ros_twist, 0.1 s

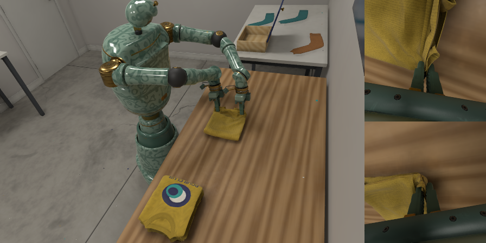R 464 81 41, 19 -18 -96, -11 97 -20, 7. L 599 101 45, 12 -18 -98, -11 97 -20, 7. Base. Camera 931 -910 947, -45 60 -66, 86 50 -13

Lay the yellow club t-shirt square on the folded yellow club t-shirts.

right_twist: {linear: {x: 0.006, y: -0.034, z: 0.125}, angular: {x: 0.11, y: 0.04, z: 0.00}}
right_gripper: {position: 0.007}
left_twist: {linear: {x: 0.008, y: -0.037, z: 0.123}, angular: {x: 0.13, y: 0.04, z: 0.04}}
left_gripper: {position: 0.007}
cmd_vel: {linear: {x: 0.000, y: 0.000}, angular: {z: 0.00}}
